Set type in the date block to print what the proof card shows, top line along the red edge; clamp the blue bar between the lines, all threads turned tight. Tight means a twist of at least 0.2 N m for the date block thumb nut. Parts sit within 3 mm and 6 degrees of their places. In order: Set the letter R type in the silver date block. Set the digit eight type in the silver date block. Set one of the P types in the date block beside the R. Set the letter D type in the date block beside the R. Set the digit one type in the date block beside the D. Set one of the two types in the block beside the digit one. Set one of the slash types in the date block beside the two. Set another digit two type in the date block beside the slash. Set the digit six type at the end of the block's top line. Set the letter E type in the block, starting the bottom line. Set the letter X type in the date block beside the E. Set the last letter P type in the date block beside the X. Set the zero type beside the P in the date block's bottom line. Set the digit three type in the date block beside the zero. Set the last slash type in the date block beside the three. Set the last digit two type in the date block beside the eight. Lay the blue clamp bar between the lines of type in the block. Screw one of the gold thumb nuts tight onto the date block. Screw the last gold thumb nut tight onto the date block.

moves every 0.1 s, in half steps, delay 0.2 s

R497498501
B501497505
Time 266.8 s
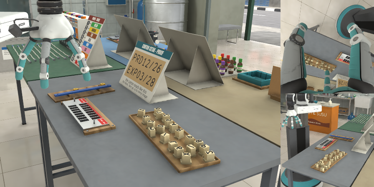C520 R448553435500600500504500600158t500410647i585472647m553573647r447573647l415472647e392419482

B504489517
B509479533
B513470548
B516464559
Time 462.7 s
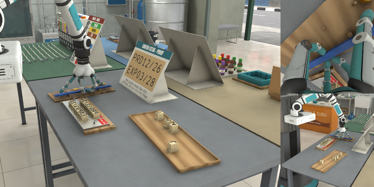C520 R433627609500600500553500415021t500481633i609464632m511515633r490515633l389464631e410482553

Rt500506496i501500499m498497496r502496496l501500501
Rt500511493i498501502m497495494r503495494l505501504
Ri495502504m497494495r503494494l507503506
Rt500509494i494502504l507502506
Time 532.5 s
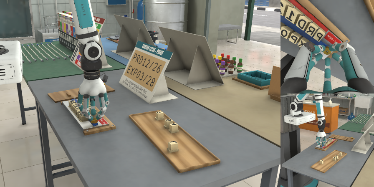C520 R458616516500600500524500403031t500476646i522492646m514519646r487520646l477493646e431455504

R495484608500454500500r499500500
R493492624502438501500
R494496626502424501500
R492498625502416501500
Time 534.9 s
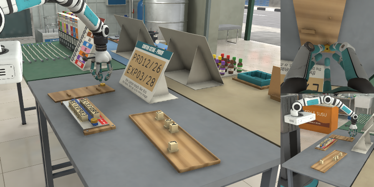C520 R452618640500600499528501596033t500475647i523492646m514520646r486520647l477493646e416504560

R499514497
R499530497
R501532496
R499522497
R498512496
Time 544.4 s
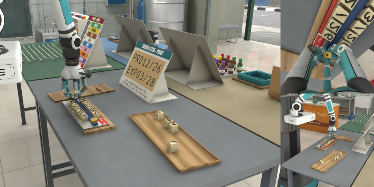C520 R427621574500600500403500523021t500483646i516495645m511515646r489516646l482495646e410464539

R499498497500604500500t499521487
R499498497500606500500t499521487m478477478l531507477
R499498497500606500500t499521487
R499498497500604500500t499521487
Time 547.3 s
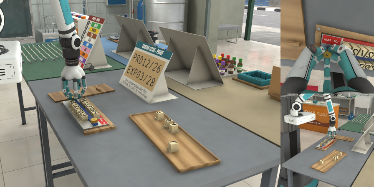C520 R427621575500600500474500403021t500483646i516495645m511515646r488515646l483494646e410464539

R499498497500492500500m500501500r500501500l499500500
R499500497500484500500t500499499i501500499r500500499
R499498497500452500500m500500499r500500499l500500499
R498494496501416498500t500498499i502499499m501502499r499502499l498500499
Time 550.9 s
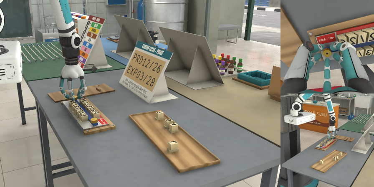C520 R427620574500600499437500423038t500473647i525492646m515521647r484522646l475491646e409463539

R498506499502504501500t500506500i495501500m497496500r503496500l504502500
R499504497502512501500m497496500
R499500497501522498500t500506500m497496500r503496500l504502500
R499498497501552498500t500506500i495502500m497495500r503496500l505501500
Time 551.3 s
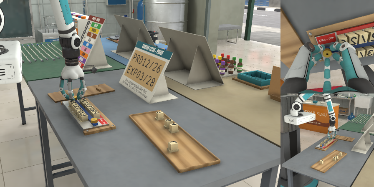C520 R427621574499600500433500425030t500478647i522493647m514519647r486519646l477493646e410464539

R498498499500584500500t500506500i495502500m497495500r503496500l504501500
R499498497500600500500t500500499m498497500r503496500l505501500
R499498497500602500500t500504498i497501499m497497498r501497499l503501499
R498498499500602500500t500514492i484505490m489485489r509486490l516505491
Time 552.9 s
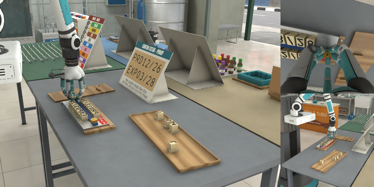C520 R427621574500600499544500590020t500483647i517495646m511514647r490516646l483494646e410464539

R499496497501602498500
R499496497500602500500
R499496497500602500500
R499496497500602500500
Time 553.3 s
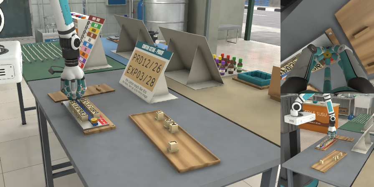C520 R427621574500600500594500534020t500483647i517495646m511514646r490516646l483494646e410464539

R499496497500602500500i468508476m479473474r516472477l530511477
R499496497501602498500
R499496497501602498500
R499496497500602500500
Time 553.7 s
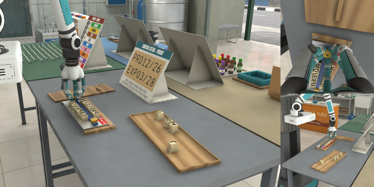C520 R427621574500600500591500458020t500482647i517495646m511514646r490516646l483494646e410464539

R499496497500602500500
R499496497500602500500
R498496496500602500500
R498496496500604500500
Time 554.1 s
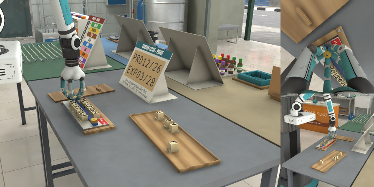C520 R427621575500600500536500407020t500483647i517495646m511514646r490516646l483494646e410464539

R498496496500594500500
R498496496500554500500
R498496496500518500500
hold
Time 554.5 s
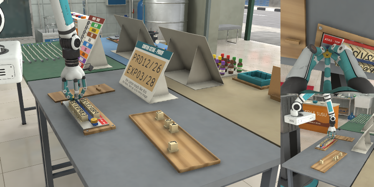C520 R427621574500600500475500403020t500482647i517495646m511514646r490516646l483494646e410464539

hold
R498496496500496500500t500519489i476506485m485480484r512479485l522508485
R498496496500494500500t500506497i493502496m495493496r504493496l507503496
R498496496500490500500t500499500i501500500m501500500r500501500l499500500
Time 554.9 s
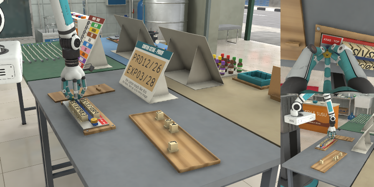C520 R427621574500600500474500404020t500482647i517494646m511514646r490516646l483494646e410464539

R498496496500482500500
R498494499500448500500m500501500r500501500
R498492499500414500500t500500499i500500499m500500499l500501499
R499492497500398500500t500498499i502499499m502502499r498502499l498500499
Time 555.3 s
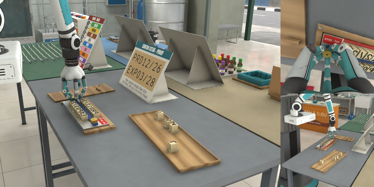C520 R427621574500600500494500400025t500480647i520494647m512516647r489517646l481493646e409464539

R499494497500396500500t500493499i506497500m504505499r495506500l493498500
R499498497500396500500t500492499i507497500
R498498499500396500500t500495500i504498501r497503501l495499501
R498498499500396500500t500499500l499500500
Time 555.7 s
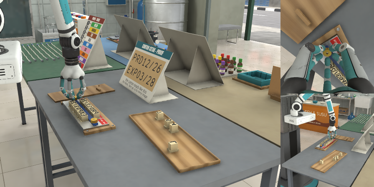C520 R427620574500600500565500424035t500474646i524492646m515520646r485521646l476492646e409463539

R499498497500396500500
R499498497500396500500
R499498497500396500500
R499498497500396500500l500500501
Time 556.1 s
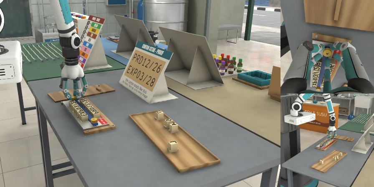C520 R427620574500600500600500493038t500473646i525491647m516522646r484522647l475492646e409463539

R499498497500396500500
R498498499500396500500
R498498499500396500500
R499498497500396500500
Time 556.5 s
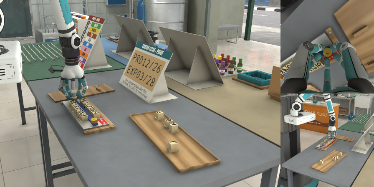C520 R427620574500600500575500566038t500473646i525491647m516522646r484522647l474492647e409463539

R499498497500396500500
R499498497500396500500
R498498499500396500500
R498498499500396500500
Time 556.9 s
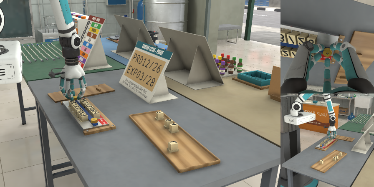C520 R427620574500600500506500600038t500473646i525491647m516522646r484522647l475492647e409463539

R499498497500396500500
R499498497500396500500
R499498497500396500500
R498498499500396500500
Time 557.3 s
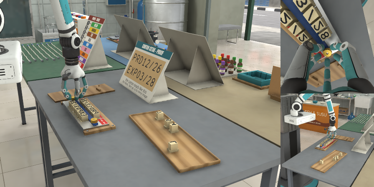C520 R427620574500600500434500575038t500473646i525491647m516522646r484522647l475492647e409463539

R498498499500396500500
R499498497500396500500
R499498497500396500500
R499498497502396501500
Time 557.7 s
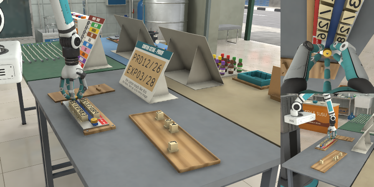C520 R427620574500600499400500506038t500473646i525491647m516522646r484522647l475492647e409463539

R498498499502396501500
R499498497501396498500
R499498497501422498500
R499498497500466500500
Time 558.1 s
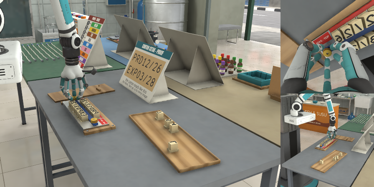C520 R427620574500600500426500433038t500473646i525491647m516522646r484522647l475492647e409463539

hold
R498498499500500500500
Ri499501500l501500500
R498500496500502500500t500503500i496502500m498498500r502497500l505501500
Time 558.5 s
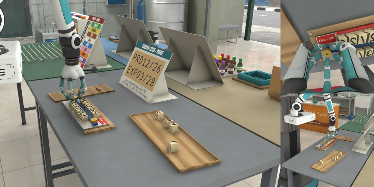C520 R427620574500600500437500422038t500473646i525491647m516522646r484522647l475492647e409463539

R498504496500504500500t500504500i495502500m497497500r503496500l506502500
R499504497500508500500i495502500r503496500l506502500
R500500500500514500500t500504500i494502499m497496500r503496499l506502499
R498498499501540498500t500504500i494502499m498496500r503496499l506502499
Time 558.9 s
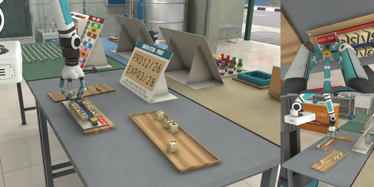C520 R427621574500600499434500425031t500477646i521493647m514520646r486519647l479493647e410464539

R499498497501574498500t500504500i495502500m498496500r503496500l502500499
R499498497502594501500t500504500i500500499m497496500
R499498497502602501500t500502499i496502498m498497499r501497499l506501498
R499500497500602500500t500511493i482507489m490487490r509486490l519505489
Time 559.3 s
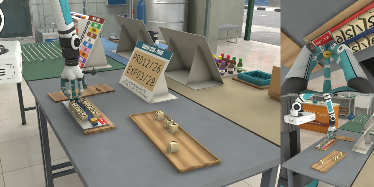C520 R427621574500600500407500464025t500480647i519493648m512517647r489516647l481495647e410464539

R498500499500602500500t500520487i471510480m483477480r516476480l531509479
R499498497500602500500t500523485i467512474m480473475r519473475l535510473
R499496497500602500500m481475477l534510474
R499496497500602500500i468512475l534508474
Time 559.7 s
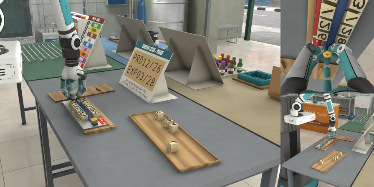C520 R427621574500600500408500539021t500482645i517493646m512515645r490515646l482496646e410464539

R499496497500602500500r518474477l534508475
R498496499500602500500m480475478l534507475
R498496499500602500500
R499496497500602500500
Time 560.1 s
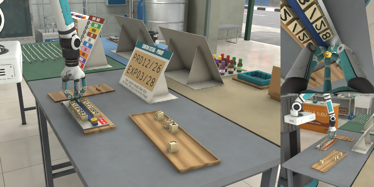C520 R427621574500600500461500592020t500482645i517493646m512514645r490515645l483496646e410464539

R499496497500604500500
R499496497500604500500
R499496497500602500500i469513476r517473477l534507475
R498496499500602500500l534506475
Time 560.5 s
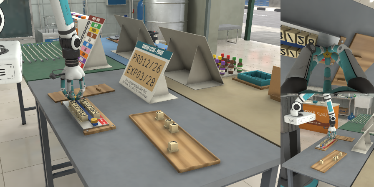C520 R427621574500600500537500593020t500482645i517493646m512515645r490515645l483496646e410464539

R498496499501602498500i469514475m479476477
R499496497501602498500
R499496497502602501500
R499496497502602501500
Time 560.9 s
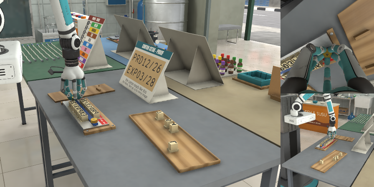C520 R427621574500600500591500541020t500482645i517494646m511515645r489514645l483495646e409464540

R499496497500602500500
R499496497500602500500
R499496497500602500500i468512476m482474478
R499496497501602498500
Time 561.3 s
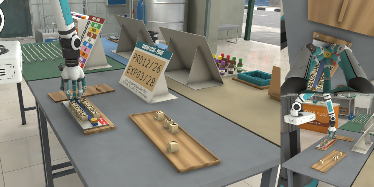C520 R427621574500600500594500465020t500482645i517494646m510516645r489514645l483495646e410464539

R499496497501602498500
R499496497500602500500
R499496497500602500500
R499496497500602500500
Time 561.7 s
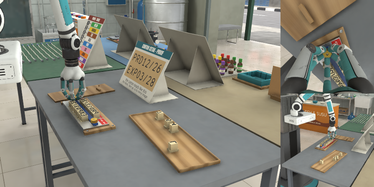C520 R427621574500600500534500406020t500482645i517493646m511515645r489514645l483495646e410464539

R499496497500600500500
R499496497500572500500
R499496497500530500500
hold
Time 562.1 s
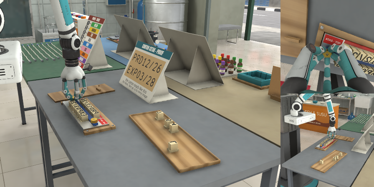C520 R427621574500600500476500403020t500482645i517493646m511515645r489514645l483495646e410464539

hold
Rt500515492i478509486m487482487r513482486l524505485
R499496497500496500500t500504498i494502497m497495497r503495497l506501497
R499496497500492500500t500499500i501500500m500501500r500501500l499500500
R498496499500482500500
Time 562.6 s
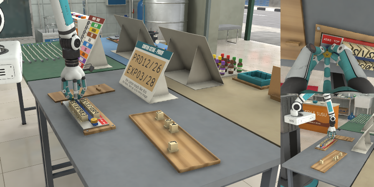C520 R427621574500600500474500403021t500482645i517493646m511515646r489515645l482495646e410464539

R498494499500448500500t500500499m500501500r500500499
R499494497500414500500t500500499i500500499m500500499r500500499l500500499
R499494497501398498500t500497499i503498499m502502499r499502499l497499499
R499494497501396498500t500494500i506497499m504504500r498505500l494498499
